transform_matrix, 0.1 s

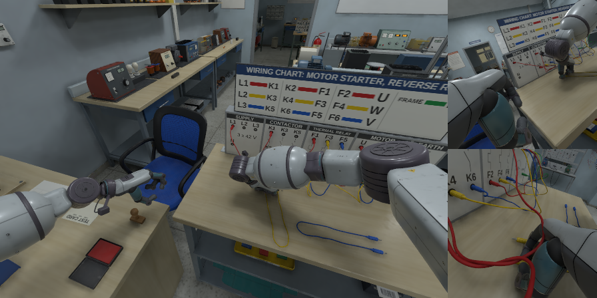R 755 -199 799, 29 -6 -95, -22 -97 0, 0, tips 24 42 133, 29 68 135, 9 54 87. L 649 256 919, 19 -45 -87, -74 52 -43, 13, tips 24 -35 133, 26 -82 136, 9 -55 93. Base. Head 0 38. Camera 161 0 1520, 79 0 -62, 0 -100 0
right matrix: 0.930 -0.224 0.293 0.755 -0.214 -0.975 -0.064 -0.199 0.300 -0.003 -0.954 0.799; gripper: 0.000; thumb: 0.024 0.042 0.133; index: 0.029 0.068 0.135; middle: 0.009 0.054 0.087
left matrix: -0.650 -0.736 0.191 0.649 -0.725 0.523 -0.448 0.256 0.230 -0.430 -0.873 0.919; gripper: 0.013; thumb: 0.024 -0.035 0.133; index: 0.026 -0.082 0.136; middle: 0.009 -0.055 0.093
base: 0.000 0.000 0.000
head: -0.001 0.663

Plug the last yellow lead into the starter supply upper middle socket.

right matrix: 0.930 -0.224 0.293 0.755 -0.214 -0.975 -0.065 -0.200 0.300 -0.003 -0.954 0.798; thumb: 0.026 0.059 0.125; index: 0.031 0.052 0.126; middle: 0.009 0.054 0.083
left matrix: -0.650 -0.736 0.191 0.649 -0.725 0.523 -0.448 0.256 0.230 -0.429 -0.873 0.918; middle: 0.009 -0.055 0.092
